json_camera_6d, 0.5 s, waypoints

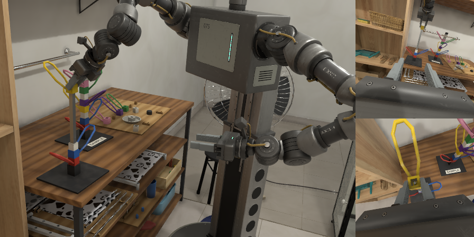R -360 -115 1212, -65 57 51, 42 -29 86, 28. L 60 69 1075, -94 -11 31, 33 -30 89, 54. Base. Camera 703, 8 -93 -35
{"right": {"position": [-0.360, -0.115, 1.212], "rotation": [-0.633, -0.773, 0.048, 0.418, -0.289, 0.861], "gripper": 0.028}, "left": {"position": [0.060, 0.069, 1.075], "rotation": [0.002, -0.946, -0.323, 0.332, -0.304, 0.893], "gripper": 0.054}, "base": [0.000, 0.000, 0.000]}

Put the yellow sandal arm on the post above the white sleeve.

{"right": {"position": [-0.370, 0.014, 1.260], "rotation": [-0.632, -0.774, 0.046, 0.419, -0.291, 0.860], "gripper": 0.000}, "left": {"position": [0.060, 0.069, 1.075], "rotation": [0.002, -0.946, -0.323, 0.332, -0.304, 0.893], "gripper": 0.054}, "base": [0.000, 0.000, 0.000]}
